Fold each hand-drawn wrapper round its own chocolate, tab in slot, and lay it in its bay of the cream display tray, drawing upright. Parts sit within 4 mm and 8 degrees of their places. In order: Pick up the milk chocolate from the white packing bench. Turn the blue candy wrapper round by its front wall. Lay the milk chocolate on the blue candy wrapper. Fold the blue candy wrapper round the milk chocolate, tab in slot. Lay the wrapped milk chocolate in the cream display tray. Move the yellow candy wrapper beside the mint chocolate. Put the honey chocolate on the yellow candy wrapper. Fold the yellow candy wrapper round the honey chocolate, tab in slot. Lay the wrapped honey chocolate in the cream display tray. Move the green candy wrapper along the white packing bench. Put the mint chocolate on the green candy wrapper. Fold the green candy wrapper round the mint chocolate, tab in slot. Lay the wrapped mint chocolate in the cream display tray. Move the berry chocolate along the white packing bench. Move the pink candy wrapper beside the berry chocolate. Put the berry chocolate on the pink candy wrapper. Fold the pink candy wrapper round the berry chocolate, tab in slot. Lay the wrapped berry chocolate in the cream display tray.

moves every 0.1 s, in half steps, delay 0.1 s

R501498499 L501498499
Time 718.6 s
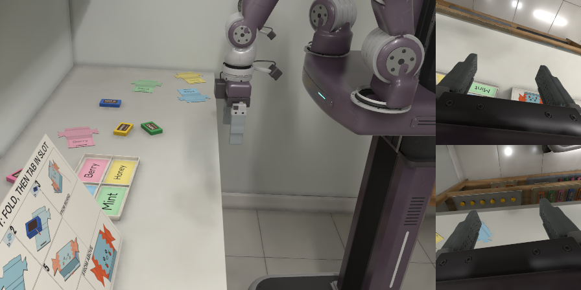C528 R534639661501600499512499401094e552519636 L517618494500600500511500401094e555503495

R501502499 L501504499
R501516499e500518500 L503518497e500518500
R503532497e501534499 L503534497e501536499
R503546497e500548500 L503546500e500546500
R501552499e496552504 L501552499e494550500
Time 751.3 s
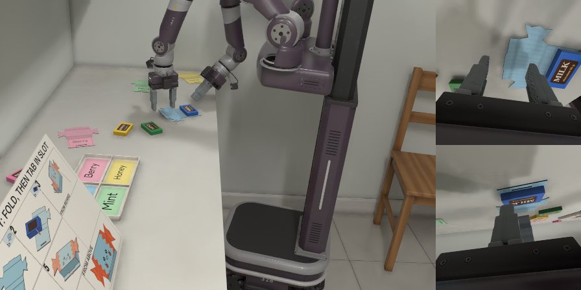C528 R489669666437571469544500410000e521560683 L460671645501600500590499544060e494553636

R490504458 L445520471
R496508478 L473524486
R498512493 L490520496
R501514501 L501512501
R503514503
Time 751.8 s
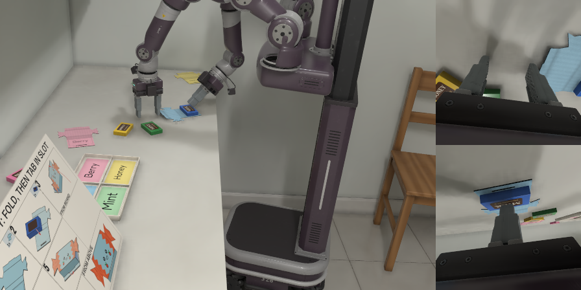C528 R487672659437571469544500410000e523562676 L450676640500600500590500544060e488561631

R503510500
R503508500
hold
R503510503
hold
L500498500
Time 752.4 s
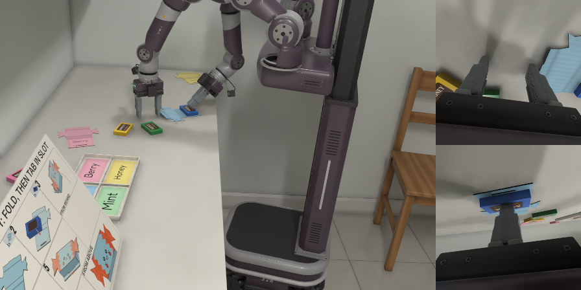C528 R487673659436570469544500410000e522564676 L450676640500600500590500544060e488562631

L500500500
L504506501
R504512504 L507510504
L512508505
L513500507
L510492507
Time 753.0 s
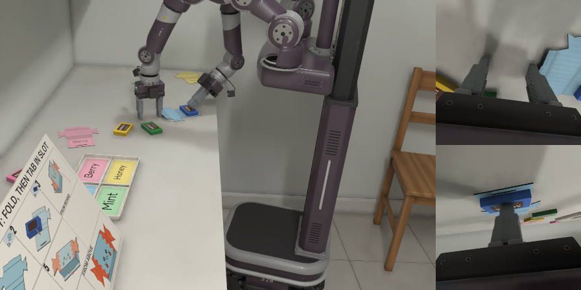C528 R487673659435570469544500410000e522564676 L452678641500600500590500544060e488563631

L507486504
L506484503
L507484504
R506514503 L512486505
L514486508
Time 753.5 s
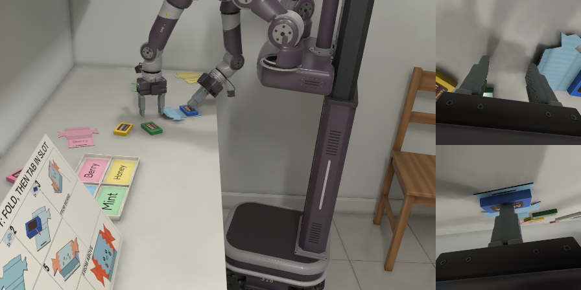C528 R487673659435570469544500410000e522564676 L453675642499600500590501544059e489560632

L517488508
L517488508
L517482508
L519472509
L525468512
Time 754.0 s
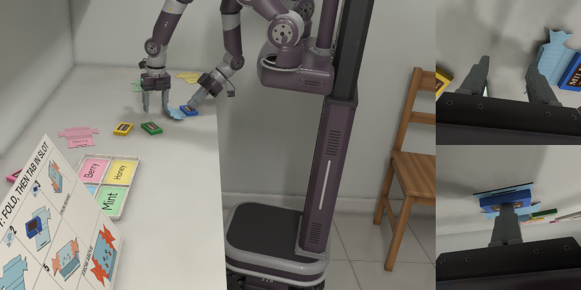C528 R487673659435569469544500410000e522564676 L456671643499600500590501544059e491556633

L530470514
L533480517
L536490517
L536498517
L535504518
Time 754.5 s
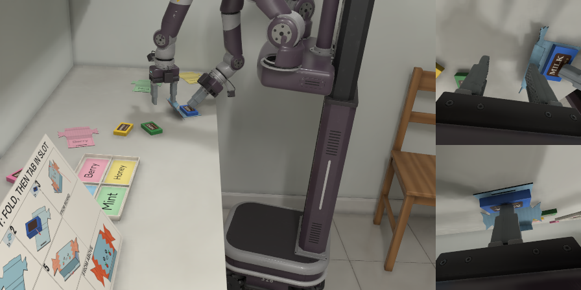C528 R487673659435570469544500410000e522564676 L464665647499600500590501544059e496548635

L533506517
L530508514
L519506509
L506504503
L491496495
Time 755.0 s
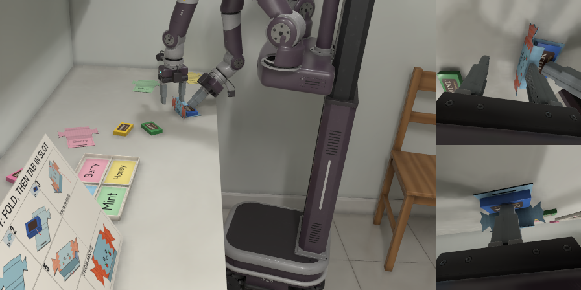C528 R487673659435570469544500410000e522564676 L471666650500600500590500544060e499547638

L481488491
L483490492
L488498495
L491506495
L487512493
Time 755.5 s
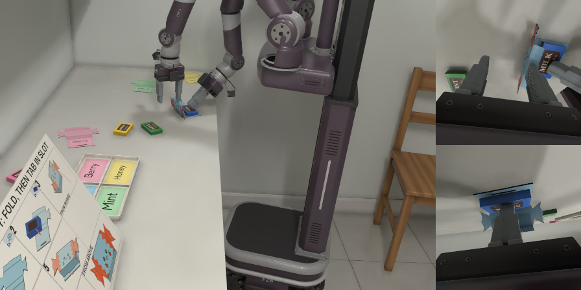C528 R487673659435570469544500410000e522564676 L467665649500600500590500544060e498547637

L486516492
L486518492
L490512496
L493504496
L480492489
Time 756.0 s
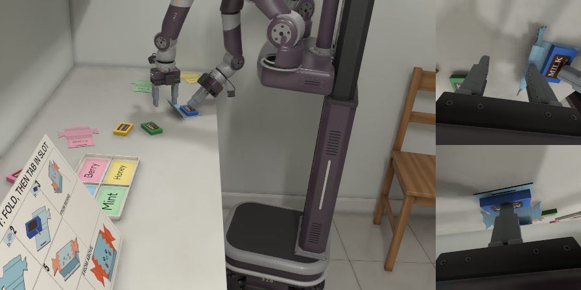C528 R487673659435570469544500410000e522564676 L464668647500600500590500544060e496550636

L462486482
L455504478
L460530479
L477554490
L497562500
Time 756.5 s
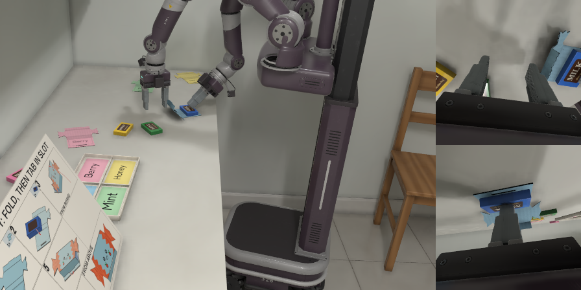C528 R487673659435570469544500410000e522564676 L456669643500600500590500544060e492554632

L519544509
L532518516
L546502524
L553500528
L545500522
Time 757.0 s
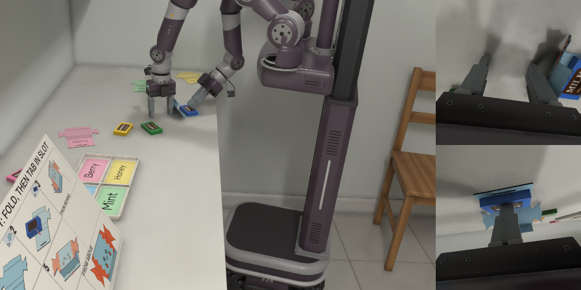C528 R487673659435570469544500410000e522564676 L462678646500600500590500544060e491559635

L532500516
L517494508
L510490504
L509488502
L510488504
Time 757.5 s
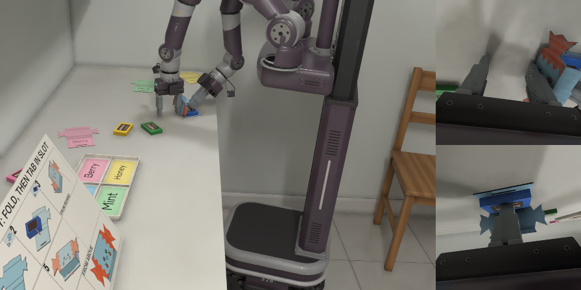C528 R487673659435570469544500410000e522564676 L467677649499600500590501544059e494557639

L512490505
L516494506
L517496508
L519498509
L516502506
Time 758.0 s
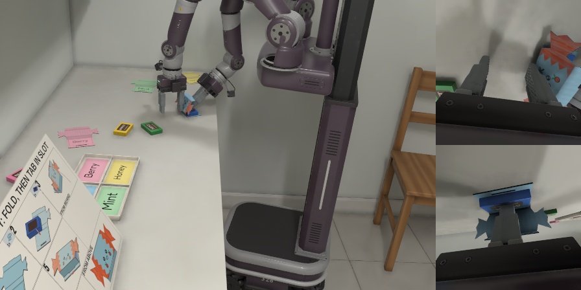C528 R487673659435570469544500410000e522564676 L470675650499600500590501544059e496554639

L507502501
L487494491
L470480483
L467460483
L475446488
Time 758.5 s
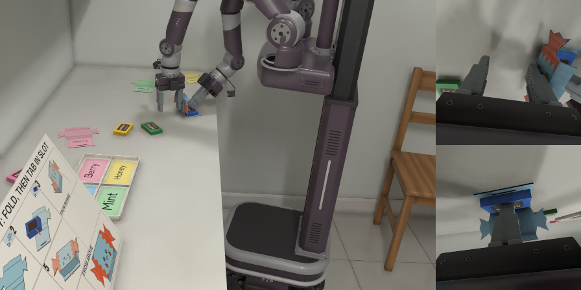C528 R487673659435570469544500410000e522564676 L467672648500600500590500544060e496553638

L488446495
L497456500
L500474500
hold
hold
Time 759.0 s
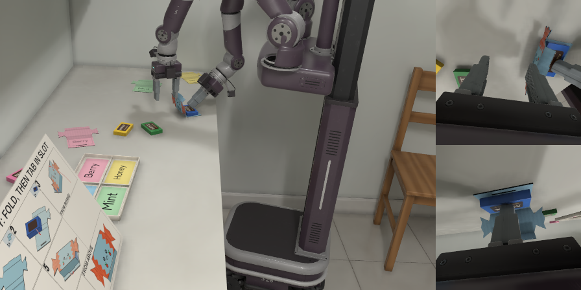C528 R487673659435570469544500410000e522564676 L465662647500600500590500544060e499545635

hold
hold
L512500505
R506512503 L525500512
R506502503 L538500518
